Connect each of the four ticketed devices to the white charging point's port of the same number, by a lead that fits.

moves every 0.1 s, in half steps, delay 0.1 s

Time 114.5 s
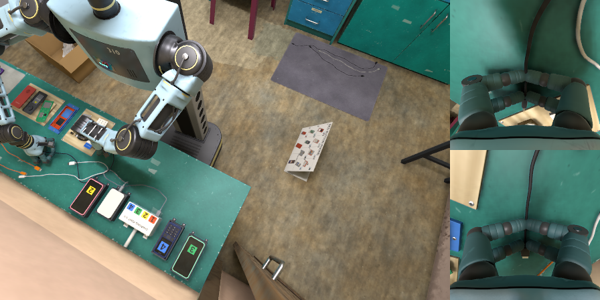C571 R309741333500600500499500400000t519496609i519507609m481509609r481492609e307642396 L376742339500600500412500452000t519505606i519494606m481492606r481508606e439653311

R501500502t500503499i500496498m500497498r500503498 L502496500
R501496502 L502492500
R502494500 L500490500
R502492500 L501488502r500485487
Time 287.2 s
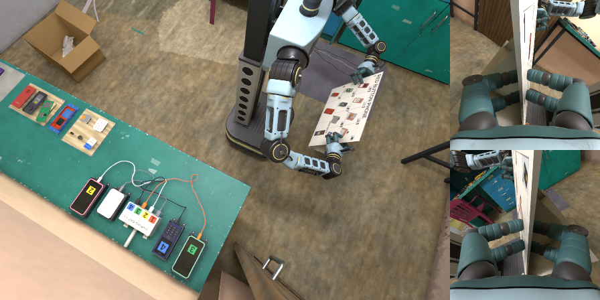C571 R642758358544529585570548448000t519493608i519507608m481507608r481494608e551709326 L679758429455528415417451528000t519508608i519494608m481493608r481507608e650714521

R498444500e502444500 L500442502e500444500
R498442500e502444500 L500442502e500444500
R498442500e502444500 L500442502e500444500
R498442500e500444500 L499442504e500444500
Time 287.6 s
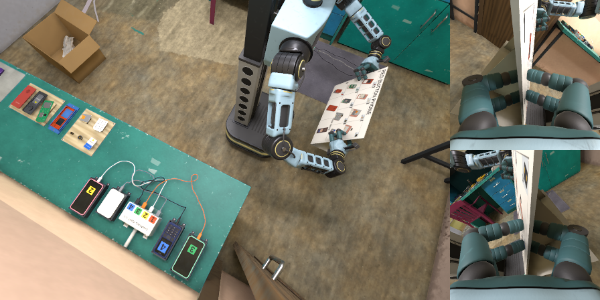C571 R642749358544529585570548448000t519493608i519507608m481507608r481494608e551700326 L679749429455528415417451528000t519508608i519494608m481493608r481507608e650705521

R498442500e500444500 L499442504e500444500
R496442499e500444500 L498442501e500444500
R496442499e500444500 L498442501e500444500
R496444499e502444500 L498444501e500444500
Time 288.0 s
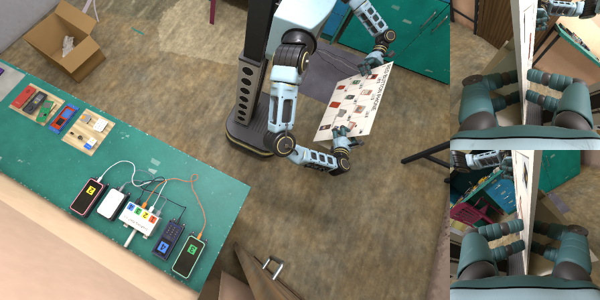C571 R642740358544529585570548448000t519493608i519507608m481507608r481494608e551691326 L679740429455528415417451528000t519508608i519494608m481493608r481507608e650696521

R498442500e502444500 L500444502e500444500
R498444500e502446500 L499444504e500444498
R498448500e504448501 L500448502e501446496
R498456500e505452503 L500456502e501450494
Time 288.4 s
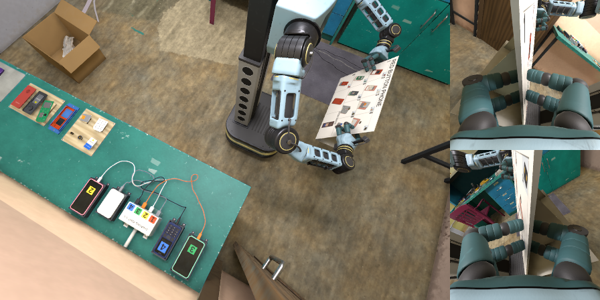C571 R642731358544529585570548448000t519493608i519507608m481507608r481494608e551682326 L679731429455528415417451528000t519508608i519494608m481493608r481507608e650687521

R498466500e505462503 L500466502e501460494
R498474500e504474501 L499474504e501472496
hold
hold
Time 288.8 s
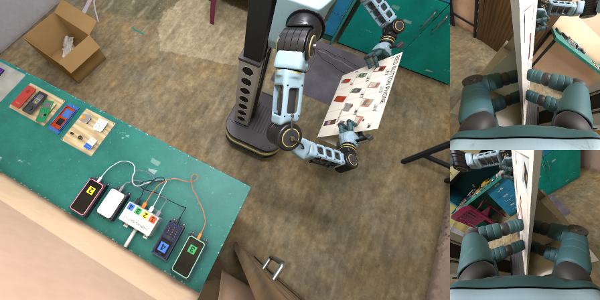C571 R642726358544529585570548448000t519493608i519507608m481507608r481494608e552675326 L679726429455528415417451528000t519508608i519494608m481493608r481507608e650680520

hold
hold
R496490501 L497490503
R491484502 L495484505
R484466506 L487466509
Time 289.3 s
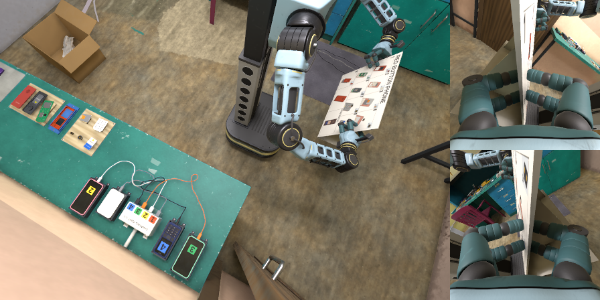C571 R642726358544529585570548448000t519493608i519507608m481507608r481494608e551674326 L679725429455528415417451528000t519508608i519494608m481493608r481507608e650679521

R477450509 L481450512
R472434512 L471434516
R468424515 L467424519
R466418514t500507494r500506496 L467420519
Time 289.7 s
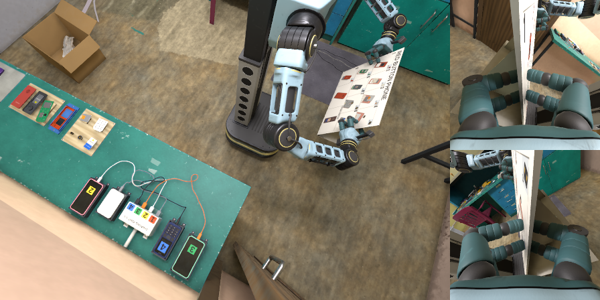C571 R639719360544529585570548447000t519493608i519507608m481507609r481494608e547670324 L676719430455528415417451528000t519508608i519494608m481493608r481507608e649676526

R465416516502500500500 L465418518
R465416516 L465416518
R465418516 L464418520
R465420516 L467422519
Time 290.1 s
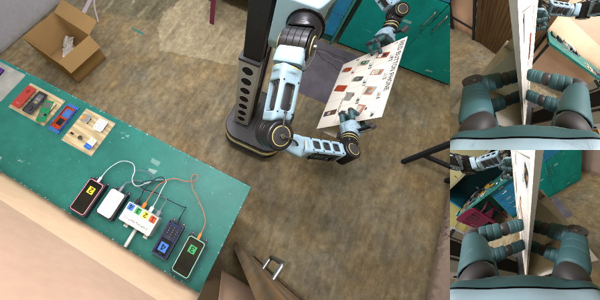C571 R634707362544529585570548447000t519493608i519507608m481507608r481494608e540661321 L671706432455529415417451527000t519508608i519494608m481493608r481507608e647668534

R468428515 L469428517
R477444511 L476444513
R484462506 L483462510
hold
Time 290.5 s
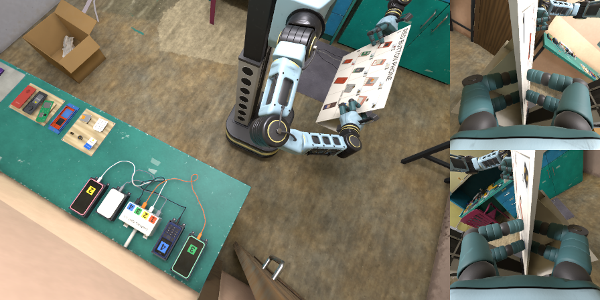C571 R630695364544529585570548447000t519493608i519507608m481507609r481494608e535650319 L666695435455528415417451527000t519508608i519494608m481493608r481507608e646659540

hold
R496494501 L499496504500500500500
hold
hold
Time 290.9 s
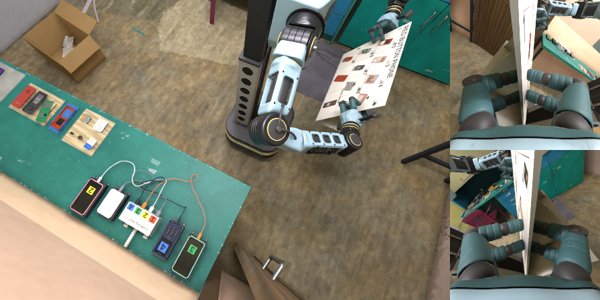C571 R629693365544529585570549448000t519493608i519507608m481507608r481494608e534648318 L666693435455528415417451528000t519508608i519494608m481493608r481507608e646657541

hold
B500499499
B500498494
L498496501 B499496487
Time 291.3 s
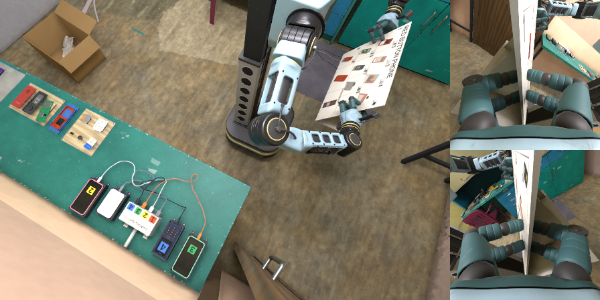C571 R628693365544529585570549448000t519493608i519507608m481507608r481494608e534648318 L666693435455528415417451528000t519508608i519494608m481493608r481507608e646657541

B499494480
B498492473
B498490467
B497488460
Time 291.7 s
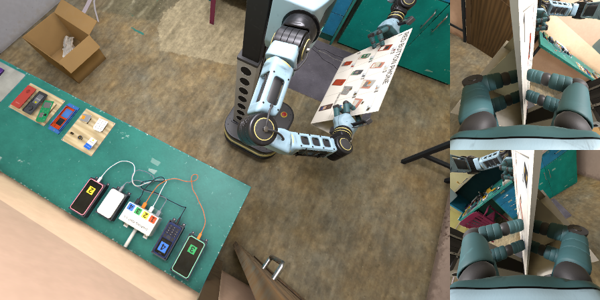C571 R621693359549529582566549443000t519493608i519507608m481507608r481494608e525648319 L663693426449528419420451533000t519508608i519494608m481493608r481507608e650656535

L498498501 B497486454
B497485449
B497483444
B496481438
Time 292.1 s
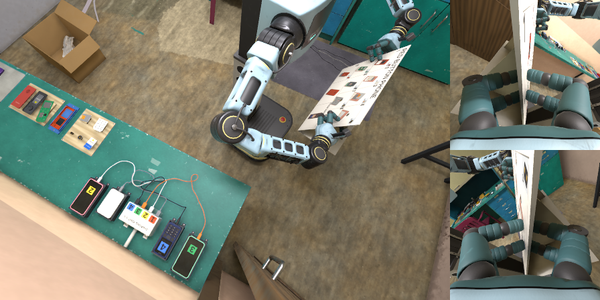C571 R605693347561529574558549434000t519493608i519507608m481507608r481494608e505648321 L656693408438528427425451544000t519508608i519494608m481493608r481507608e658656518

B495480434
B495479430
B495478426
B494477422
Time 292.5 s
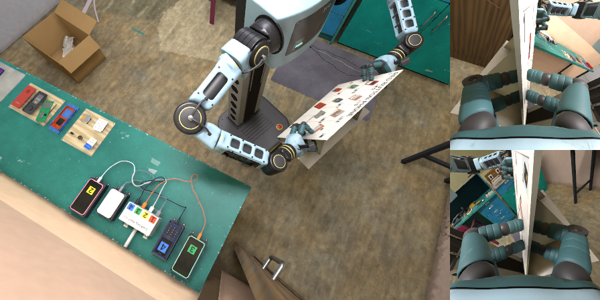C571 R579693334574529560543549424000t519493608i519507608m481507608r481494608e477648329 L641693384425528441436451559000t519508608i519494608m481493608r481507608e665656492

B494476420
B494475418
B494475416
B493475415
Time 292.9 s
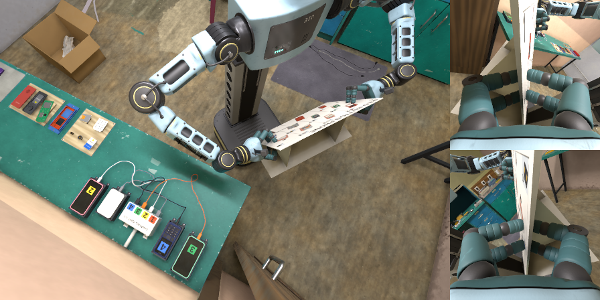C571 R545693327587529541523549416000t519493608i519507608m481507608r481494608e445648346 L617693360412528461452451573000t519508608i519494608m481493608r481507608e667656460

B493475415
B494474415
B494474416
B494475417
